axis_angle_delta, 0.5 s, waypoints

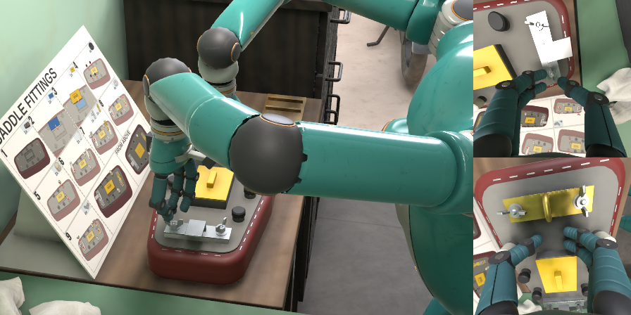R 480 -55 79, 0 0 -100, -100 7 0, 32, tips 0 -24 144, 12 25 145, -12 25 145. L 515 151 119, 0 -1 -100, 29 96 0, 16, tips 0 17 145, 12 -16 146, -12 -16 146. Base. Camera 239 1149 912, 14 -82 -56, -98 -18 1

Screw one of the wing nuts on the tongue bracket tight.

right position: 0.0 -0.2 -0.9; rotation: -0.59 0.80 -0.08 0.5; gripper: 3.9; thumb: 0.0 -0.4 0.1; index: 0.0 0.2 0.2; middle: 0.0 0.2 0.2
left position: 0.1 0.4 -2.0; rotation: 0.01 0.03 1.00 14.9; gripper: 1.6; thumb: 0.0 0.0 0.0; index: 0.0 0.0 0.0; middle: 0.0 0.0 0.0
base: 0.0 0.0 0.0
